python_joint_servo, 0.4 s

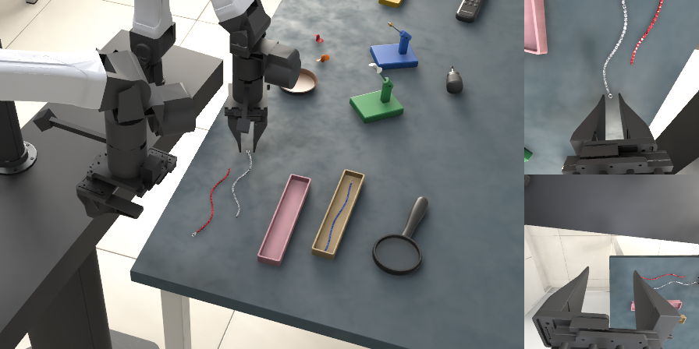R joints 45 6 102 75 87 44, 214 -91 166, -6 1 -100, -1 100 1, 75. L joints 0 2 144 34 90 115, 298 260 13, 1 0 -100, -91 -43 -1, 23. Camera 779 -829 1104, -27 66 -70, 91 41 3
right.servo_j([0.783, 0.100, 1.773, 1.309, 1.520, 0.771])
right.gripper.move(0.075)
left.servo_j([-0.001, 0.030, 2.507, 0.593, 1.568, 2.010])
left.gripper.move(0.023)

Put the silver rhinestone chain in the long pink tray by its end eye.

left.servo_j([-0.001, 0.033, 2.507, 0.594, 1.561, 2.006])
left.gripper.move(0.005)
